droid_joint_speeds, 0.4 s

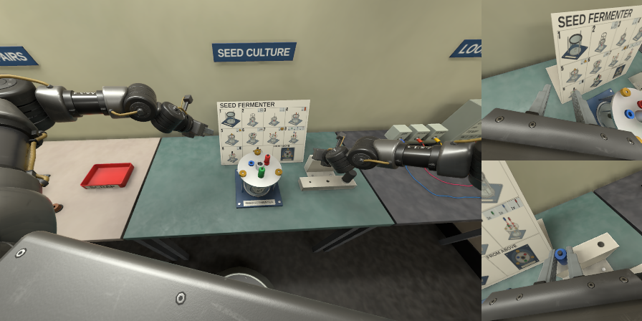R joints 90 32 -123 92 -23 -42 -45, 705 -246 132, 76 2 -64, 3 -100 0, 19. L joints 98 52 -109 112 -39 -26 -61, 632 270 245, 66 -25 -71, -35 -94 0, 43. Torso joints 795. Base. Camera 126 15 687, 63 13 -76, 20 -98 0

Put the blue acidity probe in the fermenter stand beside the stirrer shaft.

[0.30, 0.06, 0.11, 0.20, -0.42, 0.08, 0.25, 1.00, 0.01, 0.00, 0.00, 0.00, -0.01, 0.01, 0.01, 0.61, -0.006, 0.000, 0.000, 0.000]
